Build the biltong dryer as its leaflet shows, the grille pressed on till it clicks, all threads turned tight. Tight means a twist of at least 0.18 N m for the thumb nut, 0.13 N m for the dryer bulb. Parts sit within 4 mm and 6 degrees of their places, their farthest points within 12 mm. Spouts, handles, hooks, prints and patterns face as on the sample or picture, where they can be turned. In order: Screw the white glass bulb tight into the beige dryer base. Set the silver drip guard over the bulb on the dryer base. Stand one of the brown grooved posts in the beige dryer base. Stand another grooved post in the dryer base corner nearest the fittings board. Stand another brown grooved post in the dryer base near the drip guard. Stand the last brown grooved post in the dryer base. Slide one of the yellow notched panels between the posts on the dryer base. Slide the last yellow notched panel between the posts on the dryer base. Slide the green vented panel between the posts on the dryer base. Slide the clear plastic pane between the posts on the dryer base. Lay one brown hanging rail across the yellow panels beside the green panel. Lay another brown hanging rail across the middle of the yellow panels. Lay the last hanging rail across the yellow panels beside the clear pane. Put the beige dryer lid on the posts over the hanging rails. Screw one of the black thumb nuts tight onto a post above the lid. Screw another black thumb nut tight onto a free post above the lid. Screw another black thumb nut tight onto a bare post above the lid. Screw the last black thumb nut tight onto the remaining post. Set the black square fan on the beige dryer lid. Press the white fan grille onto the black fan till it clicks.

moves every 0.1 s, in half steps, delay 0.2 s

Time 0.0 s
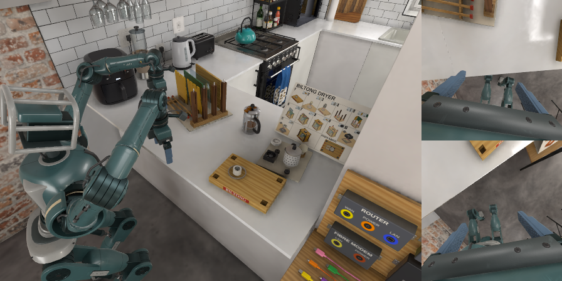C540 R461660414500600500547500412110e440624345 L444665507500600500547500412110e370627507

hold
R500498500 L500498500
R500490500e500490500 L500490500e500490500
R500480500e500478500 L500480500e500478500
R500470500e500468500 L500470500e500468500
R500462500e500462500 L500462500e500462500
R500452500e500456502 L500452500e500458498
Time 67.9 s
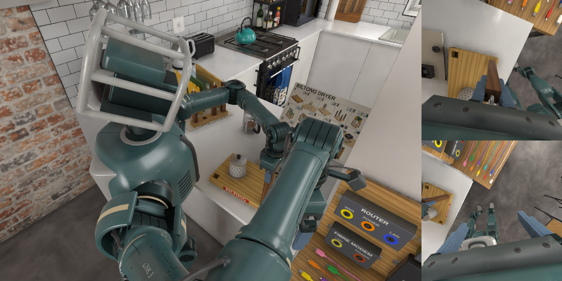C540 R544622320500600500502500400110e499577261 L557684402500600499439500421024e527631471

hold
hold
hold
hold
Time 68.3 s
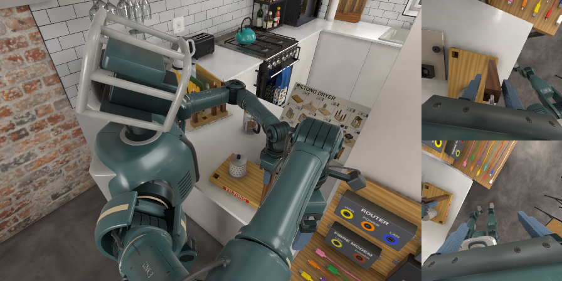C540 R544622320500600500502500400110e499577261 L557683402500600499439500421046e527631471

hold
L500472500
L500444500
L500430500e505460497
L498432502
L492438511
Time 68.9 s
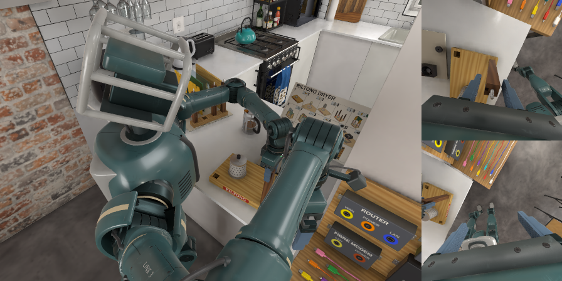C540 R544622320500600500502500400110e499578261 L557676402501600499439500421046e528627471

L481446525
L464468552
L450488574
L448500576
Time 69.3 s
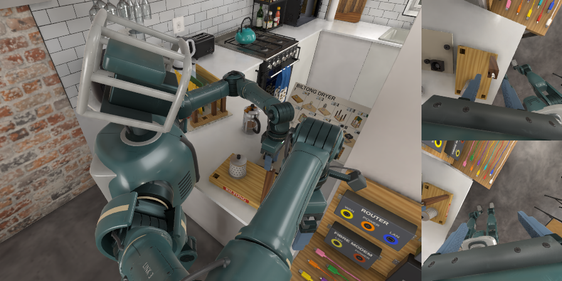C540 R544622320500600500502500400110e499578261 L555664405501600499439500421046e524622476

L454502565
L473502538
hold
L500500500
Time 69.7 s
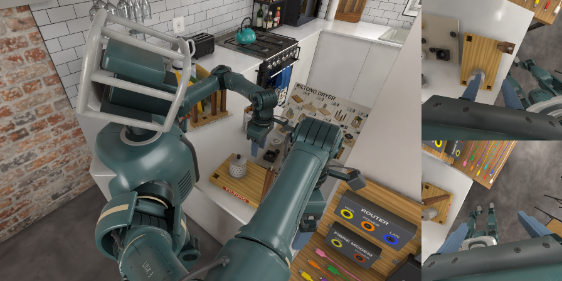C540 R544622320500600500502500400110e499578261 L545663420501600499439500421046e512623488

hold
hold
B499504500
B498511500
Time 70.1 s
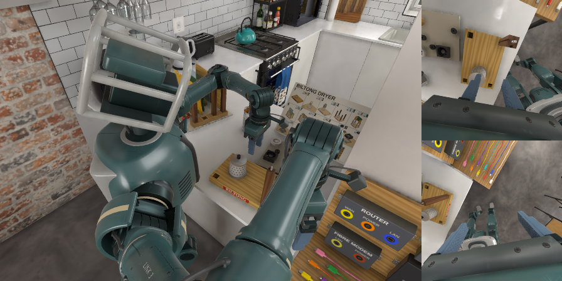C540 R544622320500600500502500400110e499578261 L544663420500600499439500421046e512623488

B496519500
B494526500
B493531500
B493533500
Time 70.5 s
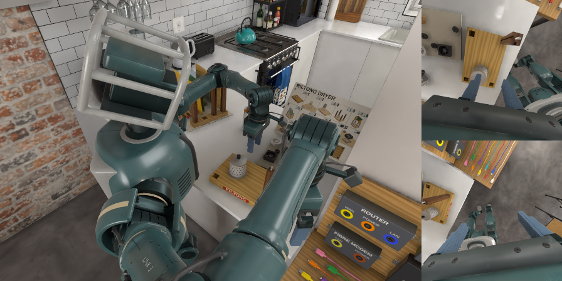C540 R543622325500600500502500400110e498578268 L543663425500600500439500421046e511623494

B493533500
B494531500
B494527500
B495521500
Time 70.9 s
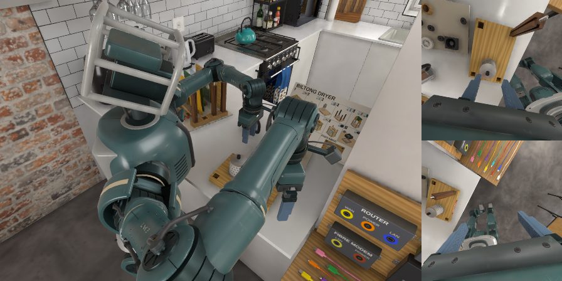C540 R540622339500600500502500400110e494578281 L540663439500600499439500421046e507623508

B497513500
hold
hold
hold
